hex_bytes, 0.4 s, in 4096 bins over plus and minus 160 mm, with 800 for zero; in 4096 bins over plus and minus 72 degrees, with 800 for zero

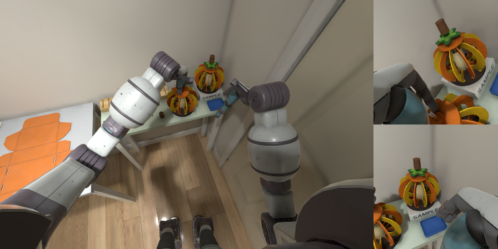R 164 547 434, -47 88 9, 41 12 91, 119, tips 21 -14 152, 30 130 154, 6 130 155. L -27 595 573, 0 100 1, -25 1 -97, 18, tips 21 -33 153, 23 -85 155, 9 -56 78. Base. Camera 758, 0 86 51, 100 0 0

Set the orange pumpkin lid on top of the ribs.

8008008008008008000008008008008008008008008008008007FE78C800800800D7180A7FD7FF80A815800800800800800800800
